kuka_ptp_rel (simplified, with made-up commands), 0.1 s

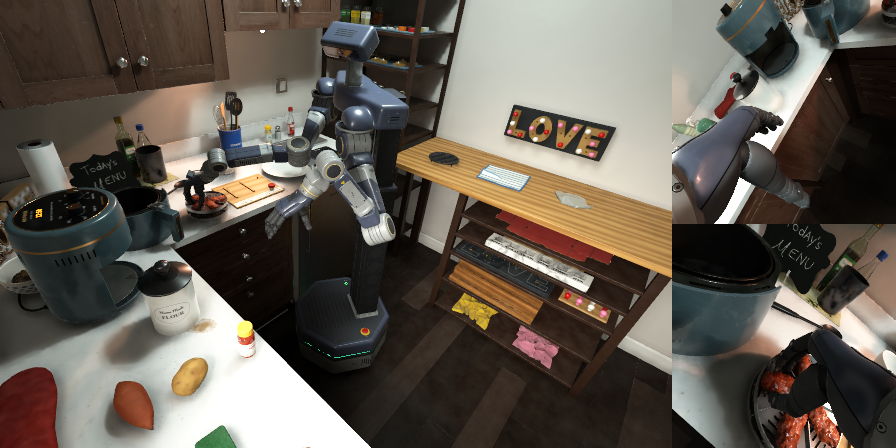R joints -52 72 81 50 -99 -55 59, 655 -32 71, 11 7 -99, 72 -70 3, 36, tips 14 19 124, 24 68 126, 6 71 125, -10 42 56, -22 42 51. L joints 97 47 -46 122 65 -106 -6, 332 414 210, 0 0 -100, -100 0 0, 96, tips 15 12 123, 21 -106 124, 4 -106 125, -13 -107 122, -28 -104 102. Torso joints 679. Base. Camera 439 1274 818, -23 -79 -56, -97 25 5

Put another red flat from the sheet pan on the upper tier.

R: PTP_REL {A1 -0.81, A2 2.04, A3 -0.14, A4 2.25, A5 -0.74, A6 -1.75, A7 -1.71}
R: GRIP(36.7)
R: SET_thumb({thumb_x 0.0, thumb_y 1.8, thumb_z 0.0})
R: SET_index({index_x 0.0, index_y 2.0, index_z 0.0})
R: SET_middle({middle_x 0.0, middle_y 1.1, middle_z -0.2})
R: SET_ring({ring_x 0.6, ring_y -1.6, ring_z 1.7})
R: SET_little({little_x 0.1, little_y -2.0, little_z 2.0})
L: PTP_REL {A1 -0.05, A2 0.12, A3 0.09, A4 -0.01, A5 0.11, A6 -0.05, A7 0.09}
